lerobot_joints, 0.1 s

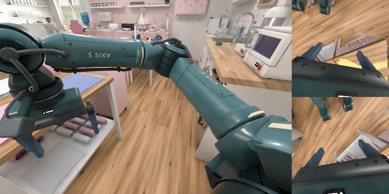R joints 103 12 -79 102 -74 100 -87, 352 19 963, 0 0 -100, 0 100 0, 110. L joints 2 116 10 122 118 -86 33, 326 358 957, 0 0 -100, 0 100 0, 110. Torso joints 262. Base. Head -32 34. Camera 105 -46 1208, 70 -43 -56, -52 -85 0
{"right_j1.pos": 103.4, "right_j2.pos": 12.2, "right_j3.pos": -79.0, "right_j4.pos": 102.4, "right_j5.pos": -73.9, "right_j6.pos": 100.4, "right_j7.pos": -87.0, "right_grip.pos": 100, "left_j1.pos": 2.1, "left_j2.pos": 115.6, "left_j3.pos": 10.3, "left_j4.pos": 122.0, "left_j5.pos": 118.1, "left_j6.pos": -86.3, "left_j7.pos": 33.0, "left_grip.pos": 100, "t1.pos": 261.6, "forward.pos": 0.0, "left.pos": 0.0, "turn_left.pos": 0.0, "pan.pos": -31.6, "tilt.pos": 34.3}

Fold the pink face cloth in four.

{"right_j1.pos": 103.4, "right_j2.pos": 12.2, "right_j3.pos": -79.0, "right_j4.pos": 102.3, "right_j5.pos": -74.0, "right_j6.pos": 100.4, "right_j7.pos": -87.1, "right_grip.pos": 100, "left_j1.pos": 1.8, "left_j2.pos": 115.7, "left_j3.pos": 10.4, "left_j4.pos": 121.9, "left_j5.pos": 118.1, "left_j6.pos": -86.3, "left_j7.pos": 33.0, "left_grip.pos": 100, "t1.pos": 261.6, "forward.pos": 19.5, "left.pos": -15.8, "turn_left.pos": 7.1, "pan.pos": -31.6, "tilt.pos": 34.3}
